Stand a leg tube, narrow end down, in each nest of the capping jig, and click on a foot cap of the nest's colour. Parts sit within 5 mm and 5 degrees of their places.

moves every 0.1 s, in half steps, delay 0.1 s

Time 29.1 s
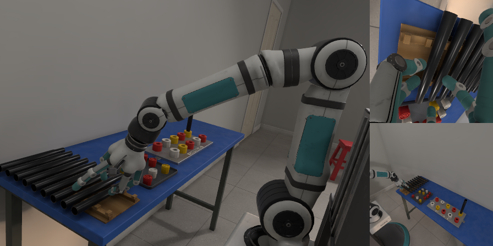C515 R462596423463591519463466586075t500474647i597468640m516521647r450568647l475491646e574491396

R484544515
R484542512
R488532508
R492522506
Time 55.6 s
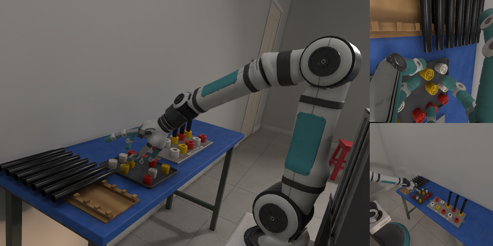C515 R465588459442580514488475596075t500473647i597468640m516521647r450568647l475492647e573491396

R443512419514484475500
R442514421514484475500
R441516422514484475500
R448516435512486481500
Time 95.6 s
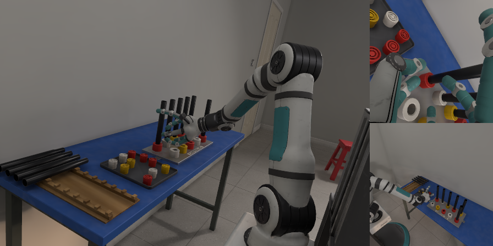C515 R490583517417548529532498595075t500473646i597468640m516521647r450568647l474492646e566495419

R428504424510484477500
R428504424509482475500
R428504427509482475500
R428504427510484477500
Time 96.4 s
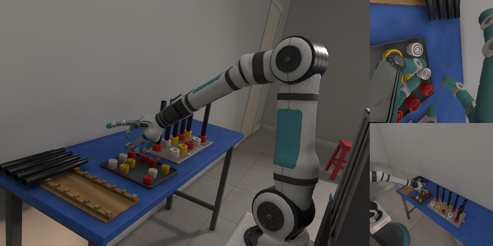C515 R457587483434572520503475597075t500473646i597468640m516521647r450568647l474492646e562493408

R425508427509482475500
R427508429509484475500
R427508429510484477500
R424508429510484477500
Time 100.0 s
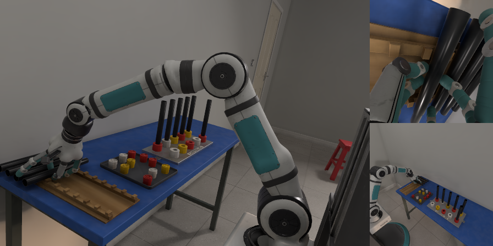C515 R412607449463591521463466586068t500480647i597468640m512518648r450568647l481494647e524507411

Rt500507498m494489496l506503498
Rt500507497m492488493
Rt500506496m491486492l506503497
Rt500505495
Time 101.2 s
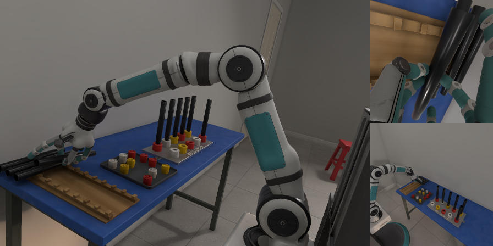C515 R421593456454587518473468591066t500482645i597468640m513517648r450568647l483494647e539499411

R571458559488514522500
R574464561488514522500
R574468564488514522500
R574470564488514522500
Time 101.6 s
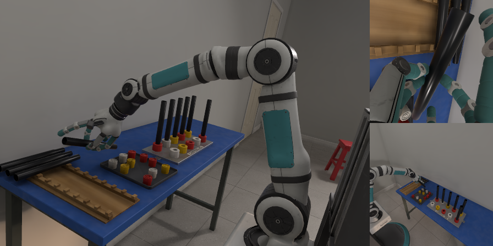C515 R436584470442580516488473595066t500482645i597468640m513517648r450568647l483494647e553494410

R574472564487514523500
R576476565486514522500
R576478565487514521500
R573478566488514522500
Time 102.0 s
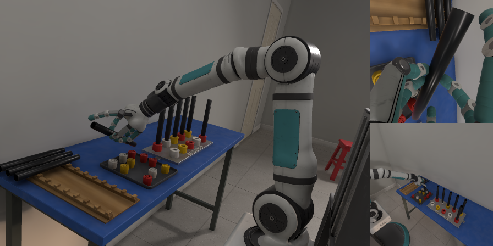C515 R452578484430570515503482598066t500482645i597468640m513517648r450568647l483494647e562493408

R573480566488516522500
R574482567488516522500
R574482567488514522500
R573486566488514522500
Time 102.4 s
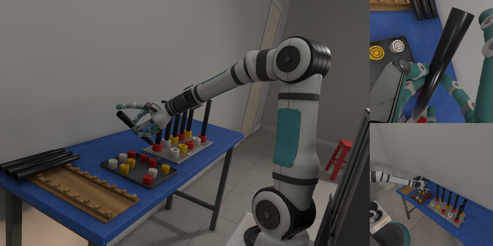C515 R466574497422560517515491599066t500482645i597468640m512517648r450568647l483494647e565493409

R571486567488514522500
R571488567488514522500
R573488568488514522500
R572488570488516522500
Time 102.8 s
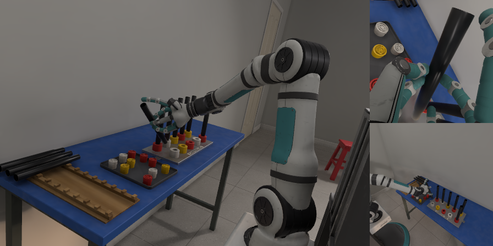C515 R484570514414547521526505596066t500482645i597468640m512517648r450568647l483494647e567494417

R570488569487516523500
R570492569487514523500
R569492570488514522500
R567492572488514522500
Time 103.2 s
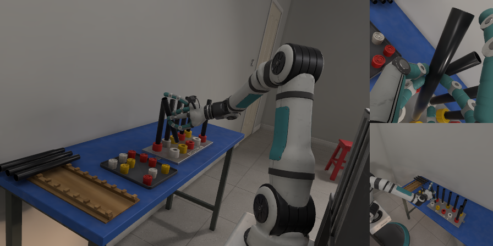C515 R500568530410534527535520592066t500482645i597468640m512517648r450568647l483494647e569497427

R567494572488514522500
R567496572488516522500
R565496572488516522500
R562496575488514522500
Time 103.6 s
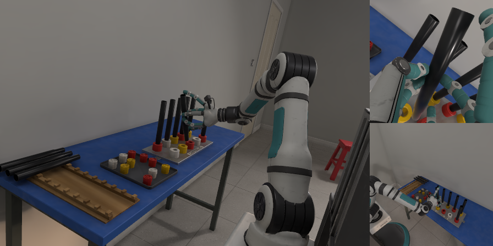C515 R514566547408521534540535585066t500482645i597468640m512517648r450568647l483494647e573502439

R561498576488514522500
R556500578489516525500
R552502579489516525500
R545504581490514520500
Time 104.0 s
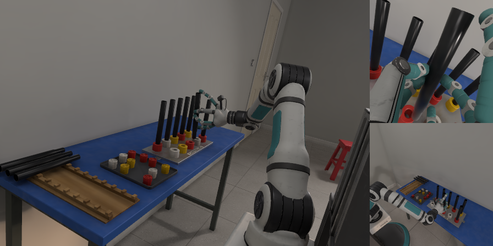C515 R526566562410510542541548578066t500482645i597468640m512517648r450568647l483494647e577508449

R529508569492512515500
R513508552495508509500
R503504527
hold
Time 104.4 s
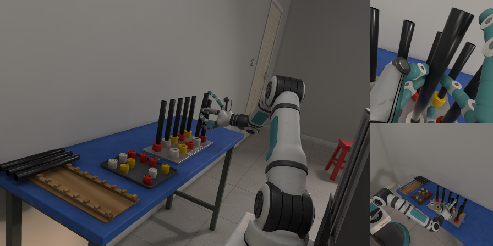C515 R533568579412503548541558571066t500482645i597468640m512517648r450568647l483494647e579518460

hold
R500496497
hold
R494502497496500496500
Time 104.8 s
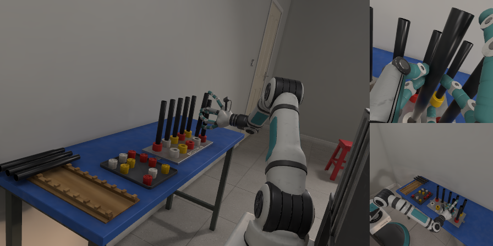C515 R533568579413502549541558571066t500482645i597468640m512517648r450568647l483494647e579518460

R493508496494498492500
R496510496495498493500
R499514499
R500516497
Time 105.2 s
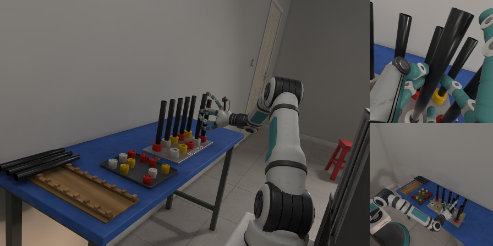C515 R532570579412508548543559569066t500482645i597468640m513517648r450568647l483494647e579518460

R500520497
R500528497
R499536499
R499538499
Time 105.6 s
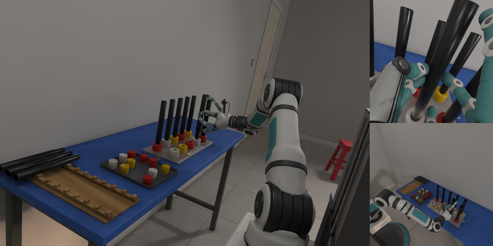C515 R532573579412507548543558569066t500482645i597468640m517513648r450568647l486492646e579519461

R499534499
R499522499
hold
hold
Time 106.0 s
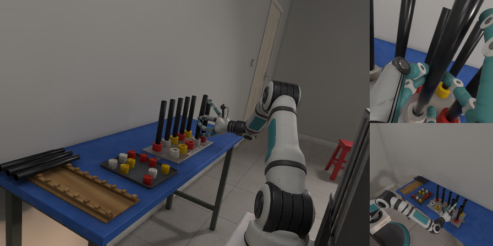C515 R532579579412507548542558569067t500482645i597468640m517513648r450568647l486492646e579521463

R500504497
R499498499
R499494499496502496500
R499490499495502493500
R500490497
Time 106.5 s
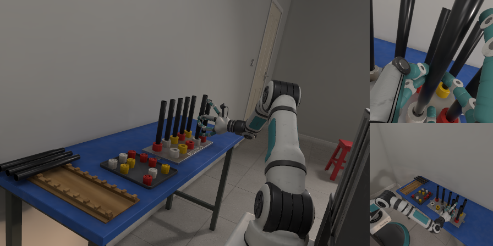C515 R532578579413510548544559568066t500483645i597468640m516514648r450568647l485493646e579520461

hold
Rt500498504m493499497l496504501
Rt500496505m491500496l494506501
Rt500497505m489501496l493507501
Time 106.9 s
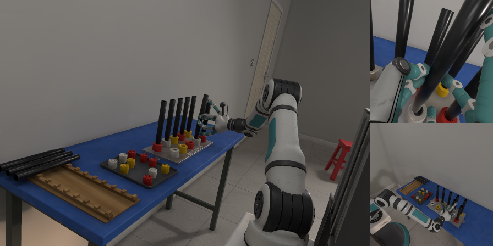C515 R532577579413511548545559567067t500482647i597468640m513517648r450568647l483493647e579519461

Rt500498503m489498494l496508499
Rt500501499m491494494r494509496l500508497
Rt500502497m495490495r494509497l505507496
Rt500503496m498487496l510506495
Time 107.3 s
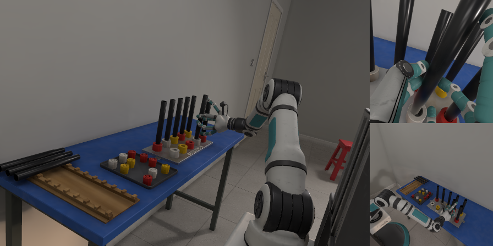C515 R532577579413511548545559568070t500479650i597468640m507518645r448572645l477495647e579519461

Rt500504494m502486498r496505498l512505495
Rt500506493m504485498r497504498l511503497
Rt500508493m501486497l511501498
hold
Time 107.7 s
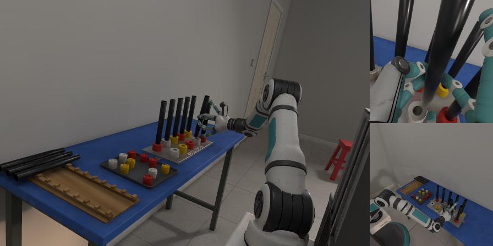C515 R532577579413511548545559567076t500481644i597468640m518513649r443579643l484497646e579519461

hold
hold
hold
hold
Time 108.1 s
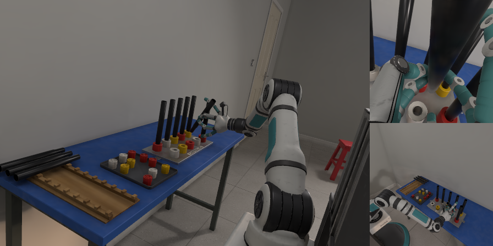C515 R532577579413511548545559567077t500483643i597468640m521511649r442580642l487497646e579519461

hold
R498498496
R497498494
hold
hold
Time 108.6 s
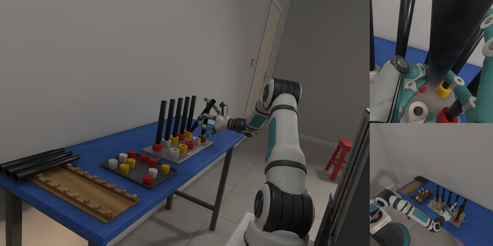C515 R532577579413511548545559567077t500483643i597468640m521511649r442580642l487497646e579519461

hold
R501494499496500496500
R501492499490500493500
R500490497485500489500
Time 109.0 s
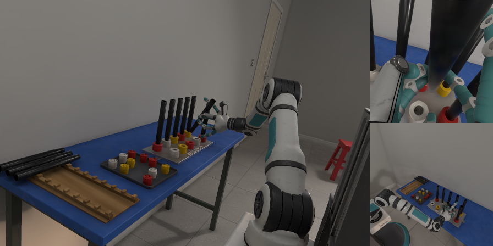C515 R532577579413515548546560565077t500483643i597468640m521511649r442580642l487497646e578518460

R500490497482500487500
R500488497484500485500
R501488499484502485500
R501488499482502487500
